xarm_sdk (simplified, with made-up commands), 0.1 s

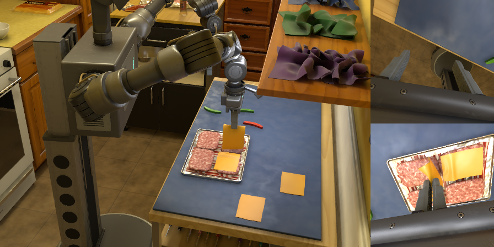R 511 -98 129, 5 -1 -100, -12 -99 0, 4. L 400 399 114, 0 0 -100, 8 -100 0, 80. Base. Camera 461 -1434 916, -8 86 -51, 100 10 1
right.set_servo_cartesian([511.1, -97.7, 128.8, 179.8, -2.9, -7.1])
right.set_gripper_position(33)
left.set_servo_cartesian([399.6, 399.3, 113.9, 179.8, -0.1, 4.5])
left.set_gripper_position(619)
base.move(0.0, 0.0, 0.0)

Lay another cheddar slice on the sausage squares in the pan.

right.set_servo_cartesian([508.8, -78.6, 118.7, 180.0, -1.9, -7.2])
right.set_gripper_position(49)
left.set_servo_cartesian([399.6, 399.2, 114.0, 179.8, -0.1, 4.5])
